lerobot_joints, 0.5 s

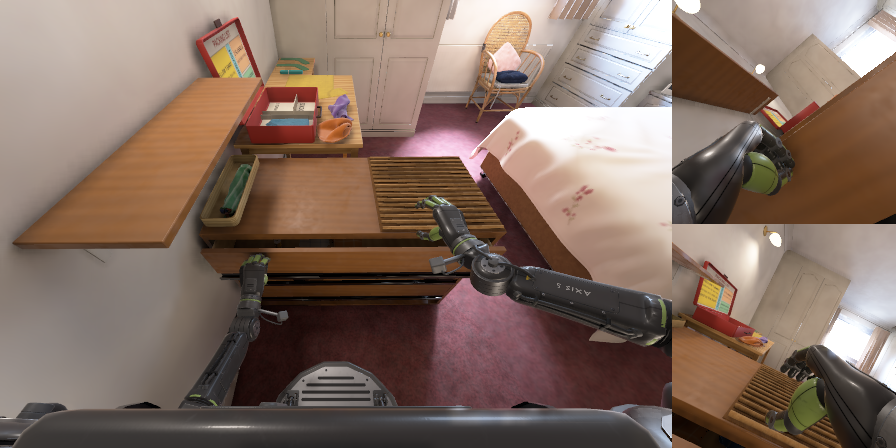R joints 45 71 -80 122 -36 -41 119, 499 -233 844, 64 27 -72, 75 0 67, 60, tips 15 9 125, 21 84 126, 4 85 126, -13 85 121, -28 87 109. L joints -7 11 -9 71 22 35 -10, 495 240 635, 87 1 -49, -49 0 -87, 0, tips 13 -39 123, 22 -47 123, 4 -47 123, -13 -51 122, -27 -53 109. Torso joints 343. Base. Head 0 50. Camera 94 -1 1307, 64 0 -76, 0 -100 0
{"right_j1.pos": 45.1, "right_j2.pos": 71.0, "right_j3.pos": -79.6, "right_j4.pos": 121.8, "right_j5.pos": -36.4, "right_j6.pos": -41.4, "right_j7.pos": 119.0, "right_grip.pos": 62, "right_thumb_x.pos": 15.0, "right_thumb_y.pos": 9.4, "right_thumb_z.pos": 124.6, "right_index_x.pos": 21.0, "right_index_y.pos": 84.2, "right_index_z.pos": 125.7, "right_middle_x.pos": 3.6, "right_middle_y.pos": 84.5, "right_middle_z.pos": 125.6, "right_ring_x.pos": -12.7, "right_ring_y.pos": 85.0, "right_ring_z.pos": 121.2, "right_little_x.pos": -28.0, "right_little_y.pos": 86.5, "right_little_z.pos": 109.3, "left_j1.pos": -6.6, "left_j2.pos": 11.0, "left_j3.pos": -9.5, "left_j4.pos": 71.3, "left_j5.pos": 21.8, "left_j6.pos": 34.9, "left_j7.pos": -10.0, "left_grip.pos": 0, "left_thumb_x.pos": 12.9, "left_thumb_y.pos": -38.8, "left_thumb_z.pos": 123.4, "left_index_x.pos": 22.0, "left_index_y.pos": -46.7, "left_index_z.pos": 123.1, "left_middle_x.pos": 4.4, "left_middle_y.pos": -47.1, "left_middle_z.pos": 123.1, "left_ring_x.pos": -12.6, "left_ring_y.pos": -51.2, "left_ring_z.pos": 121.6, "left_little_x.pos": -27.3, "left_little_y.pos": -52.8, "left_little_z.pos": 109.4, "t1.pos": 342.6, "forward.pos": 0.0, "left.pos": 0.0, "turn_left.pos": 0.0, "pan.pos": 0.0, "tilt.pos": 50.0}

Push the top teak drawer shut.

{"right_j1.pos": 45.1, "right_j2.pos": 70.9, "right_j3.pos": -79.6, "right_j4.pos": 121.7, "right_j5.pos": -36.4, "right_j6.pos": -41.3, "right_j7.pos": 119.0, "right_grip.pos": 62, "right_thumb_x.pos": 15.1, "right_thumb_y.pos": 9.1, "right_thumb_z.pos": 124.6, "right_index_x.pos": 21.0, "right_index_y.pos": 84.8, "right_index_z.pos": 125.7, "right_middle_x.pos": 3.7, "right_middle_y.pos": 84.7, "right_middle_z.pos": 125.6, "right_ring_x.pos": -12.6, "right_ring_y.pos": 85.2, "right_ring_z.pos": 121.2, "right_little_x.pos": -27.9, "right_little_y.pos": 86.5, "right_little_z.pos": 109.3, "left_j1.pos": -0.8, "left_j2.pos": 10.6, "left_j3.pos": -10.4, "left_j4.pos": 65.8, "left_j5.pos": 21.6, "left_j6.pos": 34.4, "left_j7.pos": -9.0, "left_grip.pos": 0, "left_thumb_x.pos": 12.9, "left_thumb_y.pos": -42.9, "left_thumb_z.pos": 122.2, "left_index_x.pos": 23.5, "left_index_y.pos": -52.9, "left_index_z.pos": 125.5, "left_middle_x.pos": 4.0, "left_middle_y.pos": -50.5, "left_middle_z.pos": 124.4, "left_ring_x.pos": -12.7, "left_ring_y.pos": -51.2, "left_ring_z.pos": 121.7, "left_little_x.pos": -27.2, "left_little_y.pos": -53.5, "left_little_z.pos": 109.3, "t1.pos": 342.6, "forward.pos": 0.0, "left.pos": 0.0, "turn_left.pos": 0.0, "pan.pos": -0.1, "tilt.pos": 50.1}
